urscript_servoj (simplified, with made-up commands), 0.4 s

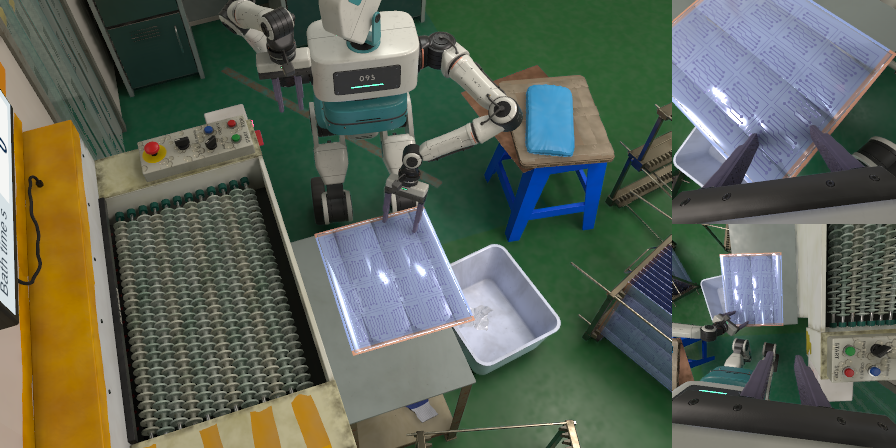R joints 166 21 -138 64 -28 115 -153, 377 -228 1157, 0 0 -100, 0 -100 0, 39. L joints 88 30 -120 119 -130 56 74, 406 67 588, 30 -18 -94, -50 -86 0, 94. Torso joints 164. Camera 1590 -163 2361, -56 1 -83, 10 99 -6
right: servoj([2.8907, 0.3603, -2.4154, 1.1234, -0.4843, 2.0130, -2.6736])
right: rq_move(178)
left: servoj([1.5348, 0.5187, -2.1008, 2.0732, -2.2662, 0.9831, 1.2997])
left: rq_move(68)
set_torso([0.164])

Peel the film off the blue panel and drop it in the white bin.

right: servoj([2.8918, 0.3625, -2.4158, 1.1303, -0.4844, 2.0087, -2.6717])
left: servoj([1.5442, 0.5169, -2.0170, 2.0924, -2.1672, 1.1426, 1.5737])
left: rq_move(0)
set_torso([0.166])
